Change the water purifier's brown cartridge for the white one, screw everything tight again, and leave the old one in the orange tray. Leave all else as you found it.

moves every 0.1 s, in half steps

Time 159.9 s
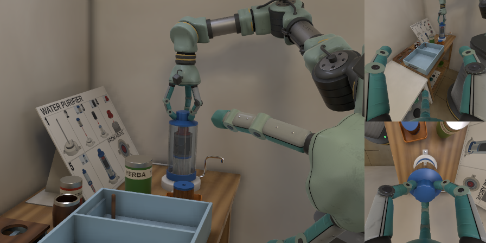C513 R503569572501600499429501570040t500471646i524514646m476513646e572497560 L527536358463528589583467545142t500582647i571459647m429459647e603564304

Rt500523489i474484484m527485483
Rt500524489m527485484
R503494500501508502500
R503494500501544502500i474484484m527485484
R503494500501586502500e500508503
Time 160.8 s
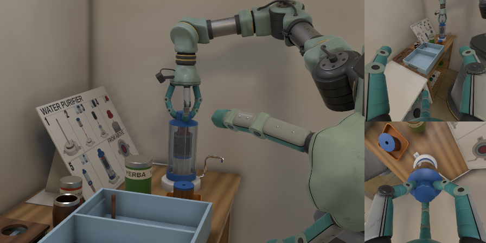C513 R504569572500600499496501600039t500472646i523513645m477514645e572498560 L527536358463528589583467545142t500582647i571459647m429459647e603564304

R502496499501644502500
R500496500500642500500e500512503
R500496500500642500500m526483483
R500496500500642500500
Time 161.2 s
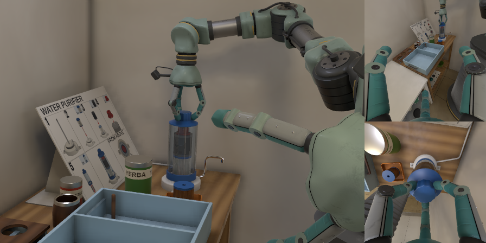C513 R504570572500600499569500573039t500472646i523514645m477514646e573500561 L527536358463528589583467545142t500582647i571459647m429459647e603564304

R500494500501642502500e501512504
R500496500501642502500
R501496502501642502500
R501496502500642500500e498514504
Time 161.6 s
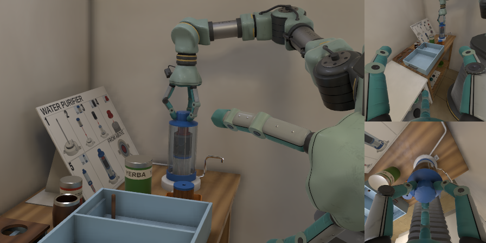C513 R504570572500600500600500502039t500472645i523514645m477514646e573502562 L527536358463528589583467545142t500582647i571459647m429459647e603564304

R501496502500644500500i475482484m527482483
R501496502500644500500
R501496502500644500500e498518504
R501496502500642500500
